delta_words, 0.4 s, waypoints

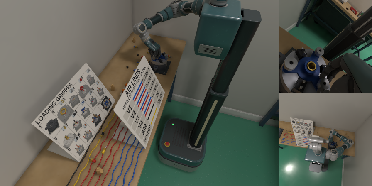R 102 767 1069, 0 100 1, 93 1 -36, 16, tips 15 33 124, 23 64 126, 5 64 125, -10 40 61, -21 39 55. Base. Camera 884, 0 73 68, 100 0 0

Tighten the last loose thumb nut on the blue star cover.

R down 2 away 1 cw 24 close 15t504528488i497480493m500484493r500501496l500501497 B500500500
